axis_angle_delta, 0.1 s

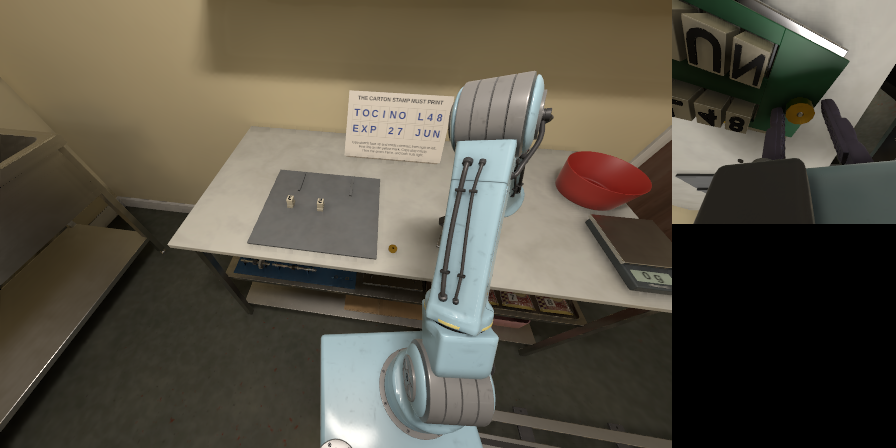R 422 -230 843, 0 0 -100, -100 -4 0, 38. Base. Camera 16 182 1450, 63 -2 -78, -4 -100 0

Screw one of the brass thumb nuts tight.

position: -0.4 0.8 0.0; rotation: -0.02 0.00 1.00 28.6
